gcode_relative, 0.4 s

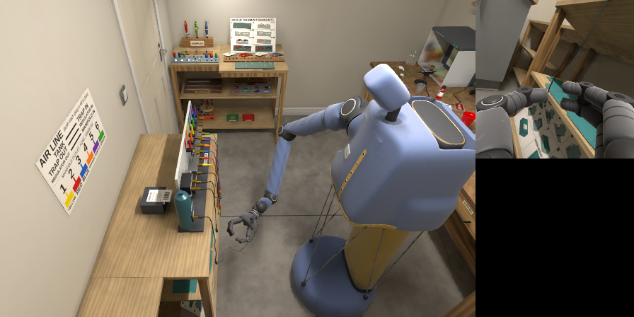R 668 6 589, 62 78 -2, 71 -56 43, 20, tips 0 -22 158, 15 20 160, -15 21 160. Base. Camera 657 935 2076, -1 -73 -69, -100 1 0

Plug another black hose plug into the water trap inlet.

G91 G1 X16.3 Y14.6 Z-61.8 A10.9 B6.2 C-20.1 S20.3
